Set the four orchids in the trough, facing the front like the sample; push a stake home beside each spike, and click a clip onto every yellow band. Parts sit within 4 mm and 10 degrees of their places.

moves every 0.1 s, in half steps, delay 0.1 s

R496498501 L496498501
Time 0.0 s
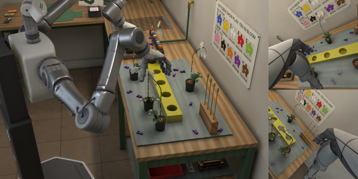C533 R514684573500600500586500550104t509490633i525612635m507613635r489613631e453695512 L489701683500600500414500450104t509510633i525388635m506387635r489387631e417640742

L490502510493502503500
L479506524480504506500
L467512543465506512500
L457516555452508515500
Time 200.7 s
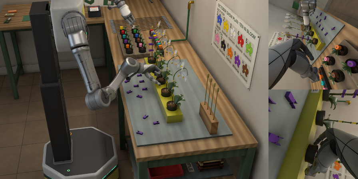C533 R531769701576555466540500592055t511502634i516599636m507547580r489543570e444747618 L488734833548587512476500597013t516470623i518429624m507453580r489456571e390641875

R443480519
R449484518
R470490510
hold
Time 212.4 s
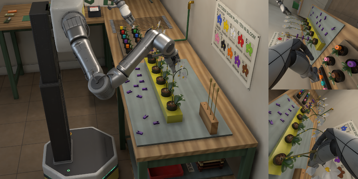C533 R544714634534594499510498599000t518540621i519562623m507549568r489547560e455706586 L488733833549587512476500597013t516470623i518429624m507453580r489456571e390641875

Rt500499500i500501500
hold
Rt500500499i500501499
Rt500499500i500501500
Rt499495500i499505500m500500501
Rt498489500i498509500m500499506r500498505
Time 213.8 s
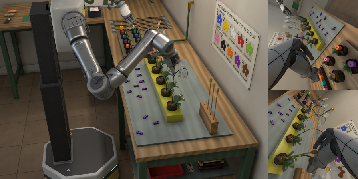C533 R543713633534594498510499599019t516526622i517575623m507547579r489544571e454706585 L488733833548587512476500597013t516470623i518429624m507453580r489456571e390641875

R480494489
R490496494
hold
hold
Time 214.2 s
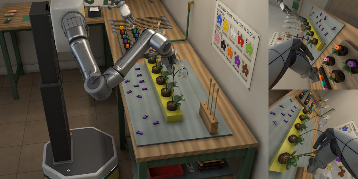C533 R540713631533594497510500599019t516526622i517575623m507547580r489544571e451705584 L488733833549587512476500597013t516470623i518429624m507453580r489456571e390641875

R498514499499500498500
R495530497
R496534499
R496528501e494524510
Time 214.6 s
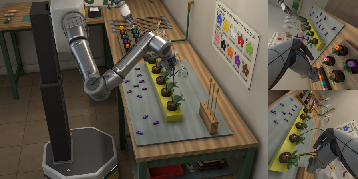C533 R540717631534594496510500599019t516526622i517575623m507547580r489544571e450707584 L488733833549587512476500597013t516470623i518429624m507453580r489456571e390641875

R498526501
R498530499
R499530498
Rr500499502
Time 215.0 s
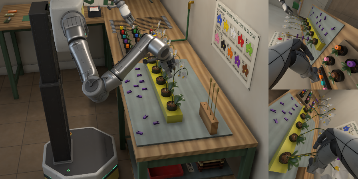C533 R539719632536593497510499599019t516526622i517575623m507547580r490544570e449710585 L487733833549586512476500597013t516470623i518429624m507453580r489456571e390641875

hold
Rr499499503
Rr499500503
R501526496497500505500r499500503
R499512498499500502500
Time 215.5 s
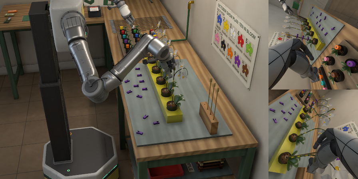C533 R539719632537593498510498599019t516526622i517575623m507547580r489543570e448711585 L487734833549587512476500597013t516470623i518429624m507453580r489456571e390641875

R498496499498500501500r499500504
R492478500
R484456500r500501501
R484428500500504500500r501501498
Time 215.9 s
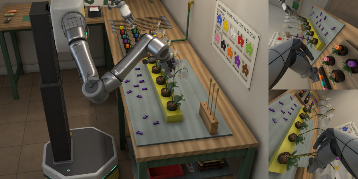C533 R539717632537593498511498599019t516526622i517575623m507547580r489543574e448710585 L488734833548587512476500597013t516470623i518429624m507453580r489456571e390641875

R495410497502508499500
R526404487502512499500
R558408478502516499500
R580428473501520502500
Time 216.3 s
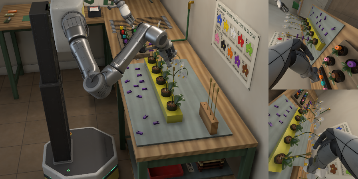C533 R539701631537593496516498599019t516526622i517575623m507547580r489544572e453701582 L488733833549587512476500597013t516470623i518429624m507453580r489456571e390641875

R587458471499520504500
R594496471499518504500
R601530475499516504500e569498542
R605558481499512502500
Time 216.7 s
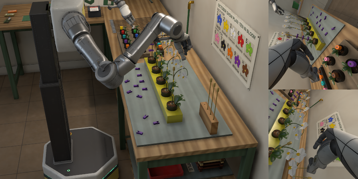C533 R558691625533594492529498596019t516526622i517575623m507547580r490544572e466690586 L488733833548587512476500597013t516470623i518429624m507453580r489456571e390641875

R604572485498508499500
R593576490
R577572492497502497500
R554560494497502497500
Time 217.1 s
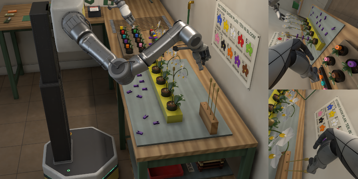C533 R579705621531595490535499594019t516526622i517575623m507547580r490544572e479692596 L488733833548587512476500597013t516470623i518429624m507453580r489456571e390640875

R532546496
R512528499
hold
hold
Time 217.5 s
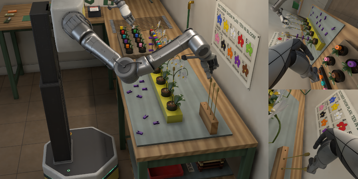C533 R588714620531594488535500594019t516526622i517575623m507547580r490544572e484695601 L488733833548587512476500597013t516470623i518429624m507453580r489456571e390640875

R498500501499500498500
R498502501t500501500i500499500
R500512500t500504500i500496500
R502522499
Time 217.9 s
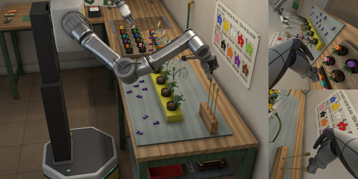C533 R588715620532594488535500594018t516526622i517575623m507547580r490544572e484695601 L488733833549587512476500597013t516470623i518429624m507453580r489456571e390640875

R504530499t500501500i500499500
R504530499499502498500t500506499i501495498m500500498r500500498
R502522499t500499500i500500501m499500500r500500499
R500510500t500504499i501495499m500500499r500500499
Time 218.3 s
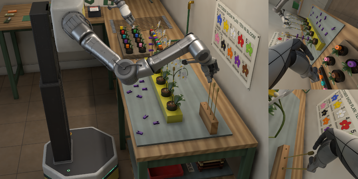C533 R589721620532594488536500593013t516530622i518571623m507547580r490544571e484698602 L488733833548587512476500597013t516470623i518429624m507453580r489456571e390640875

Rt500499501i500501501m500500501r500500501
Rm500500501
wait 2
R496500501t501503500i500497500
R496504499t501505500i500495500
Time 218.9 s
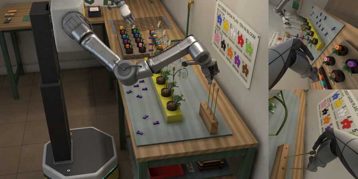C533 R589722620533594488536500593012t516531622i518570623m507547580r490544571e483699602 L488733833549587512476500597013t516470623i518429624m507453580r489456571e390640875

Rt501505500
Rt501505500i500495500
R498498501t501505500i501495500
Rt501505500i501495500
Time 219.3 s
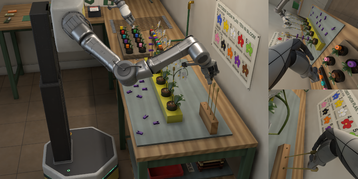C533 R589723620533594488536500593004t517536622i518566624m507547580r490544571e483699602 L488733833549587512476500597013t516470623i518429624m507453580r489456571e390640875

Rt500501500i500499500
R498494501t500505498i500495497m500500499r500500499
R498472501t501510496i502490495m500500496r500500497
R498448499t501514494i502487493
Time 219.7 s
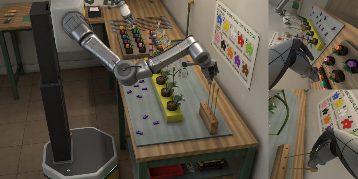C533 R589722620533594488536500593000t518539622i519563624m507547579r490544571e484698602 L488733833549587512476500597013t516470623i518429624m507453580r489456571e390640875

R496432499t501513495m500500497r500500497
R496428501t501513495i502487494m500500497r500500497
R496424501t501513495m500500497r500500497
R494428500500498500500t501513495m500500497r500500497
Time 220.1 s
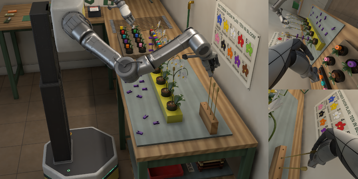C533 R589711620533594487536500593000t518540622i519562623m507547575r490544567e485693601 L488733833549587512476500597013t516470623i518429624m507453580r489456571e390640875

R483444490500496500500t501513495m500500497r500500497
R467460476500494500500t501513496m500500497r500501497
R436472455500490500500t501513495m500500497r500501497
R409478439501486502500t501513495m500500497
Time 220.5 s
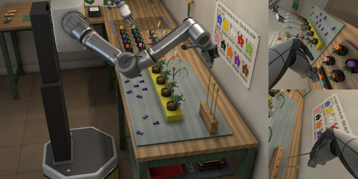C533 R586699618533594488534500594000t518540622i519562623m507547571r490544563e485687599 L488734833548587512476500597013t516470623i518429624m507453580r489456571e390640875

R391484432501486502500t501513495m500501498r499501498
R382490436501486502500t501513495m500501498
R383496459501484502500t501513495m500501499r500501499
R390502490501484502500t501513495r500501499
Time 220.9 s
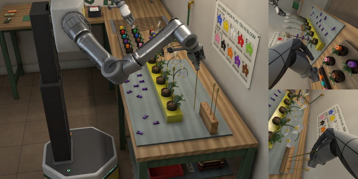C533 R565695605534593491525500597000t518540622i519562623m507548568r489546561e469687586 L488733832549587512476500597013t516470623i518429624m507453580r489456571e390640875

R403506534501488502500t501513495
R418508573501490502500t501513495
R436508604501492502500t501513495
R450508623501494502500t501513495
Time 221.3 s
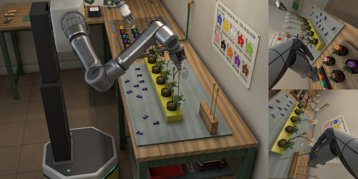C533 R546696610536593494516500599000t518540622i519562623m507548568r489547560e453691579 L488733832549587512476500597013t516470623i518429624m507453580r489456571e390641875

R463506632t501513495
R469506634502496501500t501513495e530518519
R474506635502496501500t501513495e544518526
R480508636t501513495
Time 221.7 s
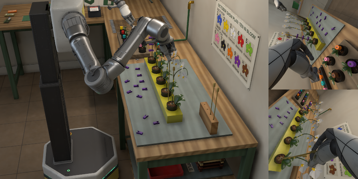C533 R537698640535594494513501599000t518540622i519562623m507548568r489547560e457696582 L488733833548587512476500597013t516470623i518429624m507453580r489456571e390641875

R486508626t501513495
R491508614504496499500t501513495
R499510583t501513495
R506510554t501513495
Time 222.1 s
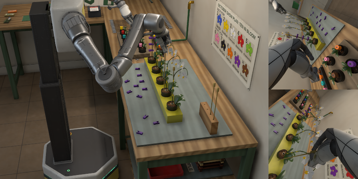C533 R535699662534594494512502599000t518540622i519562623m507548568r489547560e465697587 L488733833548587512476500597013t516470623i518429624m507453580r489456571e390641875

R505508528t501513495
Rt501513495
Rt501513495
Rt501513495
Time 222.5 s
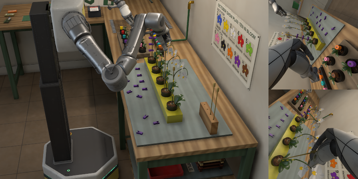C533 R536701670535594496511500599000t518540622i519562623m507548568r489547560e470698591 L488733833548587512476500597013t516470623i518429624m507453580r489456571e390640875

R498498499t501513495
Rt501513495
R503502495502500499500t501513495
R510508491506500500500t501513495
R513512488508500500500t501513495
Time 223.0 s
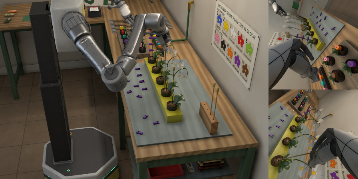C533 R536701669535594496511500599000t518540622i519562623m507548568r489547560e470699591 L488733833548587512476500597013t516470623i518429624m507453580r489456571e390641875

R510516491506500500500t501513495
R503518495t501513495
R499518498t501513495e495520505
R498512499t501513495
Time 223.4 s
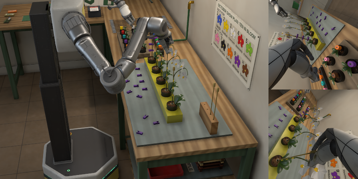C533 R539705668534594500511496599000t518540622i519562623m507548568r489547560e467703591 L488733833549587512476500597013t516470623i518429624m507453580r489456571e390641875

Rt501513495
Rt501513495i503487493
Rt501513495
Rt501513495
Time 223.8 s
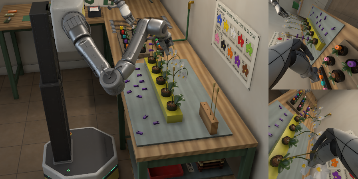C533 R539706668535594500511496599000t518540622i520562623m507548568r489547560e467704591 L488733833549587512476500597013t516470623i518429624m507453580r489456571e390641875

R498506501t500513495
R498520501t501513495
R498530499t501513495
R498534499t501513495
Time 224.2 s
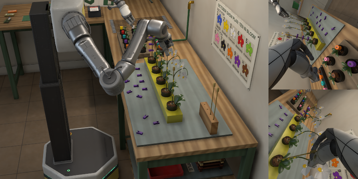C533 R539708668534594500511496599000t518540622i521562623m507548568r489547560e467705591 L488733833549587512476500597013t516470623i518429624m507453580r489456571e390641875

R498524499t501513495
R498512499t501513495
Rt501513495
Rt501513496
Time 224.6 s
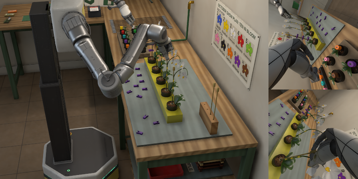C533 R539714668534594501511496599000t518540622i521562623m507548568r489547560e464708591 L488733833549587512476500597013t516470623i518429624m507453580r489456571e390641875

hold
Rt501506498i500493497
Rt500500499i500499500
Ri500501500
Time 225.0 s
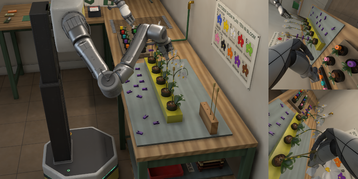C533 R539714668534594500511496599000t518539622i520562623m507548568r489547560e464708591 L488733833549587512476500597013t516470623i518429624m507453580r489456571e390641875

Rt500499500
Ri500501500
R498498499t500499500i500501500
Rt499495500i500505500m500500501r500500501
Rt498490500i498510500m500499506r500498505
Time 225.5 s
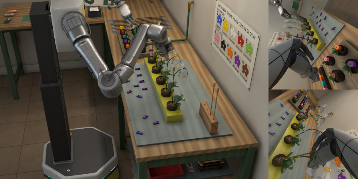C533 R539714668534594500511496599004t517537622i520565624m507548568r489547560e464708591 L488733833549587512476500597013t516470623i518429624m507453580r489456571e390641875

Rt498490500i497510500m500498508r501497507
Ri498506500m500498508r500497507
Ri499502500m500500506r500499506
Rm500501504r500500504
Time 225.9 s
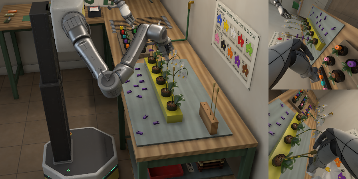C533 R539714668534594500511496599017t516527622i518575624m507546577r489543568e464708591 L488733833549587512476500597013t516470623i518429624m507453580r489456571e390641875

R493498496r500500503
R485496491498500499500
R480494487494500500500m500500501r500500501
R477494485494498502500
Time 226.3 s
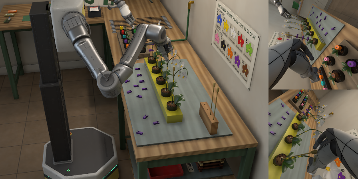C533 R536713666535594498511498599018t516527622i518575624m507547580r489543571e463706590 L488733833549587512476500597013t516470623i518429624m507453580r489456571e390641875

R482494488496498501500
R490496494
hold
hold
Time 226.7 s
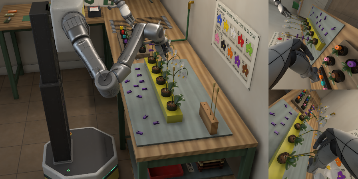C533 R534713665535594497510500600018t516527622i518575624m507547580r489543571e462705589 L488733833549587512476500597013t516470623i518429624m507453580r489456571e390641875

R498516501498502501500
R498532501
R496534499
R495530497
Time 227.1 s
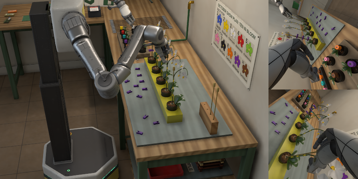C533 R534718665534594496511500599018t516527622i518575624m507547580r489543571e460708589 L488733833549587512476500597013t516470623i518429624m507453580r489456571e390641875

R498526499500500500500
R498524499
R498514499
hold
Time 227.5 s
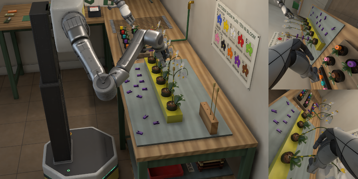C533 R534723665534594496511500599018t516527622i518575624m507547580r489543571e458710589 L488733833549587512476500597013t516470623i518429624m507453580r489456571e390641875

hold
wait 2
R498486501
R498472499e513490503
R498464499e518486504
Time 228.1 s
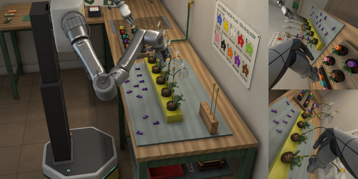C533 R534721665534594496511501599018t516527622i518575624m507547580r489543571e458710589 L488733833549587512476500597013t516470623i518429624m507453580r489456571e390641875

R498464499
R500466500
R500470500
hold
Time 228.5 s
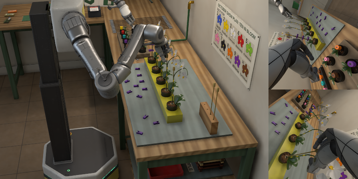C533 R534714665534594496511501599018t516527622i518575624m507547580r489543571e461706589 L488733833549587512476500597013t516470623i518429624m507453580r489456571e390641875

R498492499
hold
hold
hold
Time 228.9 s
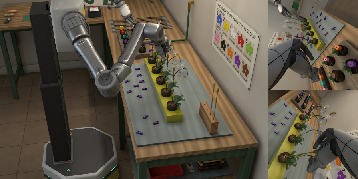C533 R534712665534594496511501599018t516527622i518575624m507547580r489543571e462705589 L488733833549587512476500597013t516470623i518429624m507453580r489456571e390641875

hold
hold
hold
hold
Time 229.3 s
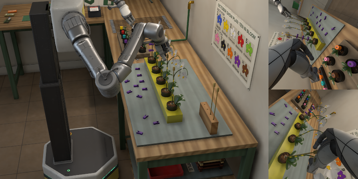C533 R534712665534594496511500599018t516527622i518575624m507547580r489543571e462705589 L488733833549587512476500597013t516470623i518429624m507453580r489456571e390641875

hold
R498516499
R498532499
R498536499502498499500
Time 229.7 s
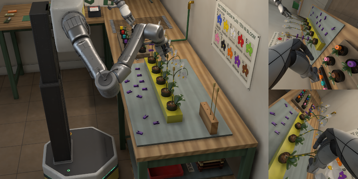C533 R534716665534594496511500599018t516527622i518575624m507547580r489543571e461707589 L488733833549587512476500597013t516470623i518429624m507453580r489456571e390641875

R496530499
R496526499500500500500
R498530499
R499528496
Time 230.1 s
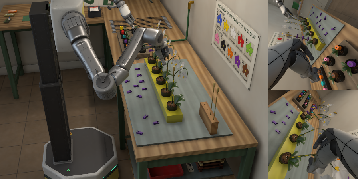C533 R534719665535593497510499599018t516527622i518575624m507547580r489544569e459709589 L487733833549587512476500597013t516470623i518429624m507453580r489456571e390641875

R500528494
Rr500500504
hold
Rr500500505
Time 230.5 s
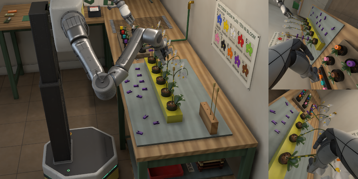C533 R534719666537593497510499599018t516527622i518575624m507547580r490544568e458710589 L487734833549587512476500597013t516470623i518429624m507453580r489456571e390641875

R500524494
R499512496499500504500r499500506
R496496499501500502500
R490478501r499500506e506494500
R485458500
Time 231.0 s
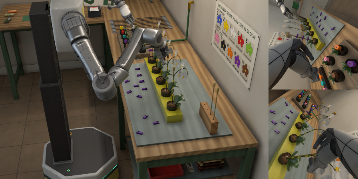C533 R534718666536593498510498599018t516527622i518575624m507547580r489544573e458709589 L488734833548587512476500597013t516470623i518429624m507453580r489456571e390641875

R483432492500504500500r500500499
R492416477500508500500r501500497
R514410453500512500500r501500497
R539414428500516500500
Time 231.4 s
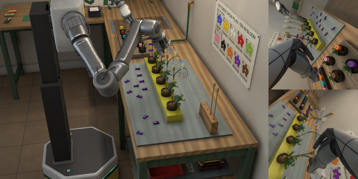C533 R532704663536593496514498599018t516527622i518575624m507547580r489544573e460703587 L488733833549587512476500597013t516470623i518429624m507453580r489456571e390640875

R559426410500520500500r500500499e514450490
R568442405499524502500
R575464401500530506500
R582484402498534507500
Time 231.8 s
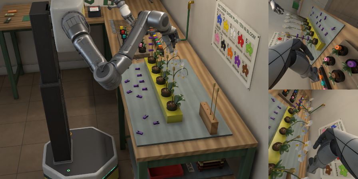C533 R547689641533594490532499595018t516527622i518575624m507547580r489544572e464689584 L488733833549587512476500597013t516470623i518429624m507453580r489456571e390641875

R586510405497532505500
R589528408497528503500
R588544410498522501500
R587552413498518499500
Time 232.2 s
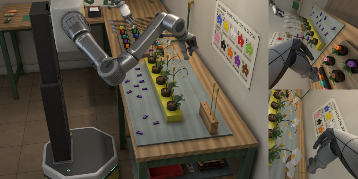C533 R563693624526595485548501588018t516527622i518575624m507547580r489544572e468687585 L488733833549587512476500597013t516470623i518429624m507453580r489456571e390640875

R586560417497514497500
R585562422497510495500
R580564429497508495500
R570562438497506495500
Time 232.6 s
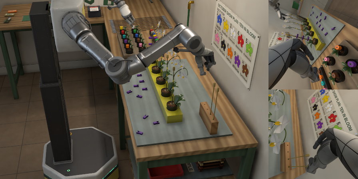C533 R581705607526595482556500583018t516527622i518575624m507547580r489544572e475688591 L488733833549587512476500597013t516470623i518429624m507453580r489456571e390640875

R550554456497504495500
R532540471497504495500
R513522486
R501508498
